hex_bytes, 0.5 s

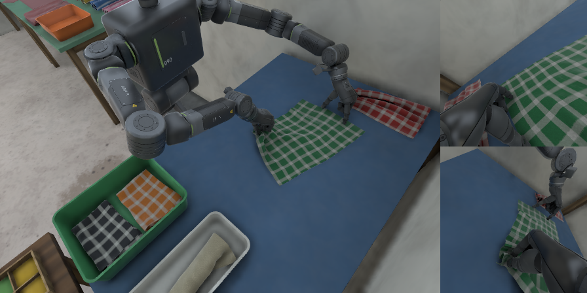R 68 723 625, -6 100 -3, 89 7 44, 0, tips 14 41 126, 16 55 127, 7 45 64, -10 42 58, -22 41 52. L 369 726 685, -15 98 -10, -52 1 86, 67, tips 15 13 123, 15 -96 126, 6 -44 75, -10 -40 66, -22 -39 60. Base. Camera 740, -9 79 61, 99 12 0

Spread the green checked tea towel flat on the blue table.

800800800800800800FFB80080080080080080080080080080080080080080080084284D7348097EF77243F80080080080177D7E6800800800800800800800800800800800800
